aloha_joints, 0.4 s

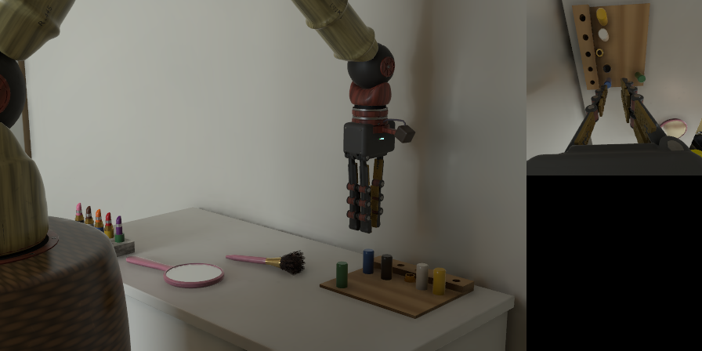R joints 5 36 27 68 0 48 -95, 724 -53 118, 0 0 -100, -100 0 0, 28. Torso joints 248. Base. Camera -308 -874 477, 67 71 -21, 73 -69 -1
[0.079, 0.635, 0.476, 1.179, 0.003, 0.845, -1.656, 0.21, 0.248, 0.000, 0.000, 0.000]

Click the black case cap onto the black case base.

[0.121, 0.726, 0.468, 1.109, -0.005, 0.824, -1.692, 0.21, 0.248, 0.000, 0.000, 0.000]
